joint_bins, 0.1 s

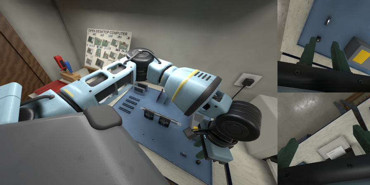R joints 27 117 38 114 -49 108 -140, 331 -374 402, 0 0 -100, 0 100 0, 110. L joints 125 14 -98 104 94 -82 33, 431 2 112, -1 0 -100, 83 55 -1, 30. Torso joints 381. Base. Head 49 41. Camera 179 63 511, 49 56 -66, 75 -66 0

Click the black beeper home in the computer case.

128 128 128 128 128 128 128 255 123 122 126 121 124 130 128 70 128 128 128 128 128 128
